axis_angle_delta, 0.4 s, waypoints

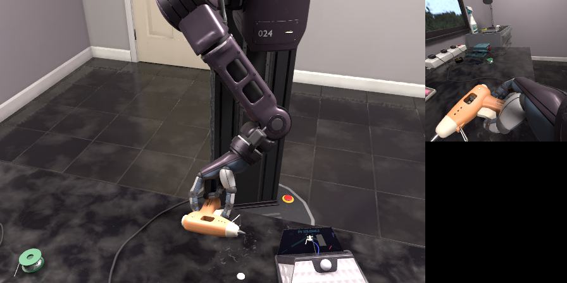R 546 -227 87, 67 -18 -72, -41 -90 -16, 39, tips 11 13 105, 20 65 105, 6 65 106, -8 34 54, -18 33 49. Camera 1052 -302 596, -81 12 -57, 14 99 0

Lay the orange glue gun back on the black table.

position: 0.0 0.0 -1.3; rotation: -0.07 1.00 0.05 4.0; gripper: 2.5; thumb: 0.1 0.8 -0.1; index: 0.0 -0.4 0.0; middle: 0.0 -0.4 -0.1; ring: 0.0 0.0 -0.2; little: 0.0 0.0 0.0
